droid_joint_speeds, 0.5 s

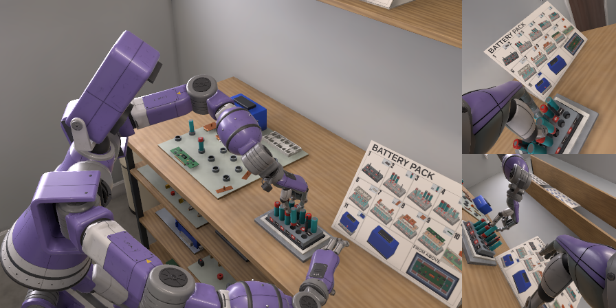R joints 112 54 -110 63 19 47 50, 657 -246 151, 56 48 -67, 21 71 68, 96, tips 15 -12 123, 21 106 124, 4 106 125, -13 107 122. L joints 126 18 -111 88 61 -68 89, 609 24 114, 2 1 -100, -99 -14 -2, 7, tips 15 -30 125, 16 -59 125, 7 -45 64, -10 -42 57. Torso joints 437. Base. Camera 367 -1087 1105, 4 82 -57, 100 -8 -3

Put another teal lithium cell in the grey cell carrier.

[0.00, 0.00, 0.00, 0.00, 0.00, 0.00, 0.00, 0.00, 0.000, 0.000, 0.000, 0.000, 0.000, 0.000, 0.000, 0.000, 0.000, 0.000, 0.000, 0.000, -0.07, -0.02, 0.01, -0.09, 0.05, 0.04, -0.07, 1.00, 0.000, 0.000, 0.000, 0.000, 0.000, 0.000, 0.000, 0.000, 0.000, 0.000, 0.000, 0.000, 0.000, 0.000, 0.000, 0.000]
